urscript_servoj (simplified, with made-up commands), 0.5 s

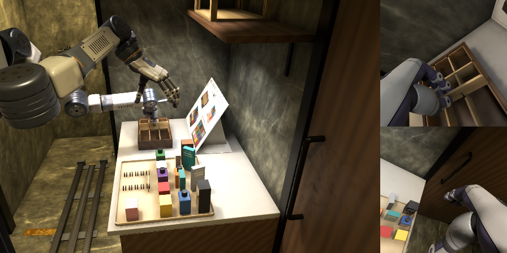R joints 92 4 -79 84 -126 93 -104, 587 91 447, 0 0 -100, 100 0 0, 96, tips 15 -12 123, 21 106 124, 4 106 125, -13 107 122, -28 104 102. L joints 17 29 13 67 -16 -85 85, 459 635 87, 2 5 -100, 26 -96 -4, 0, tips 15 -38 124, 25 -51 125, 6 -52 125, -10 -43 56, -22 -42 51. Torso joints 906. Base. Camera 743 -685 772, -6 88 -47, 100 8 1
right: servoj([1.5978, 0.0742, -1.3807, 1.4730, -2.1989, 1.6254, -1.8211])
right: rq_move(0)
right: set_thumb([0.015, -0.012, 0.123])
right: set_index([0.021, 0.106, 0.124])
right: set_middle([0.004, 0.106, 0.125])
right: set_ring([-0.013, 0.107, 0.122])
right: set_little([-0.028, 0.104, 0.102])
left: servoj([0.2902, 0.5069, 0.2266, 1.1624, -0.2802, -1.4819, 1.4876])
left: rq_move(255)
left: set_thumb([0.015, -0.038, 0.124])
left: set_index([0.025, -0.051, 0.125])
left: set_middle([0.006, -0.052, 0.125])
left: set_ring([-0.010, -0.043, 0.056])
left: set_little([-0.022, -0.042, 0.051])
set_torso([0.906])
set_base([0.000, 0.000, 0.0000])

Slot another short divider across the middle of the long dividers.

right: servoj([1.5972, 0.0716, -1.3814, 1.4663, -2.1990, 1.6228, -1.8242])
left: servoj([0.3160, 0.5025, 0.2120, 1.1008, -0.2896, -1.4590, 1.4927])
left: rq_move(254)
left: set_thumb([0.017, -0.055, 0.118])
left: set_index([0.022, -0.043, 0.123])
left: set_middle([0.005, -0.044, 0.121])
left: set_little([-0.021, -0.041, 0.051])
